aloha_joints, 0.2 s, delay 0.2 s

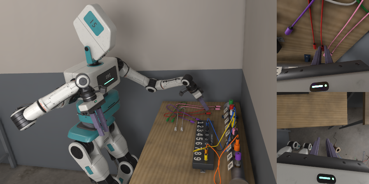R joints 148 89 -117 132 -78 102 -136, 335 -361 1049, 25 0 -97, 0 -100 0, 27. L joints 41 30 -23 80 19 -88 -136, 630 400 831, 42 27 -87, -54 84 0, 13. Torso joints 340. Base. Camera 1005 -1170 1659, -46 80 -39, 89 45 -11
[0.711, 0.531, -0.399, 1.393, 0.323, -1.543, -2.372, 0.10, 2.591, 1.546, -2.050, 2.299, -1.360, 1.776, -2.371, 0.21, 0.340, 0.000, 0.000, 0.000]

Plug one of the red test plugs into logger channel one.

[0.903, 0.422, -0.373, 1.187, 0.321, -1.768, -2.218, 0.00, 2.591, 1.547, -2.050, 2.299, -1.360, 1.776, -2.372, 0.21, 0.340, 0.000, 0.000, 0.000]
